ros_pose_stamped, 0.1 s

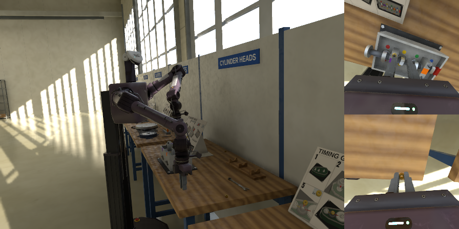R 497 -489 71, 0 0 -100, 61 -79 0, 12. L 345 68 197, 0 1 -100, 69 -72 -1, 26. Base. Camera 757 -1594 579, -26 96 -13, 97 25 -6
right_pose: {position: {x: 0.4966, y: -0.4887, z: 0.0711}, orientation: {x: 0.946, y: 0.323, z: -0.001, w: 0.002}}
right_gripper: {position: 0.0121}
left_pose: {position: {x: 0.3452, y: 0.0681, z: 0.1970}, orientation: {x: -0.928, y: -0.372, z: -0.003, w: 0.004}}
left_gripper: {position: 0.0259}
base: {forward: 0.0000, left: 0.0000, turn_left: 0.000}

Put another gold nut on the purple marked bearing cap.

right_pose: {position: {x: 0.4957, y: -0.4892, z: 0.0712}, orientation: {x: 0.947, y: 0.322, z: -0.001, w: 0.002}}
right_gripper: {position: 0.0005}
left_pose: {position: {x: 0.3441, y: 0.0675, z: 0.1974}, orientation: {x: -0.928, y: -0.372, z: -0.003, w: 0.004}}
base: {forward: 0.0045, left: 0.0023, turn_left: 0.000}
